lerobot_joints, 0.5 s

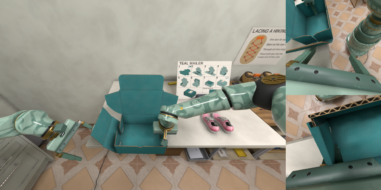R joints 102 22 -125 104 -120 65 -111, 454 -106 870, 14 0 -99, 1 100 0, 9. L joints 98 79 -114 121 -78 53 -109, 369 239 958, 3 -65 -76, -87 35 -34, 108. Torso joints 345. Base. Head 0 38. Camera 149 0 1395, 79 0 -61, 0 -100 0
{"right_j1.pos": 102.2, "right_j2.pos": 22.2, "right_j3.pos": -125.5, "right_j4.pos": 103.8, "right_j5.pos": -120.1, "right_j6.pos": 65.3, "right_j7.pos": -110.9, "right_grip.pos": 8, "left_j1.pos": 98.3, "left_j2.pos": 78.7, "left_j3.pos": -113.9, "left_j4.pos": 121.1, "left_j5.pos": -77.7, "left_j6.pos": 53.2, "left_j7.pos": -108.9, "left_grip.pos": 98, "t1.pos": 345.4, "forward.pos": 0.0, "left.pos": 0.0, "turn_left.pos": 0.0, "pan.pos": -0.1, "tilt.pos": 37.9}

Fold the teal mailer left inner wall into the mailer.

{"right_j1.pos": 101.3, "right_j2.pos": 21.9, "right_j3.pos": -125.9, "right_j4.pos": 103.6, "right_j5.pos": -121.5, "right_j6.pos": 64.4, "right_j7.pos": -110.2, "right_grip.pos": 0, "left_j1.pos": 104.8, "left_j2.pos": 61.9, "left_j3.pos": -113.7, "left_j4.pos": 117.6, "left_j5.pos": -92.8, "left_j6.pos": 56.3, "left_j7.pos": -124.2, "left_grip.pos": 99, "t1.pos": 348.4, "forward.pos": 0.1, "left.pos": 0.0, "turn_left.pos": 0.0, "pan.pos": 0.0, "tilt.pos": 38.0}
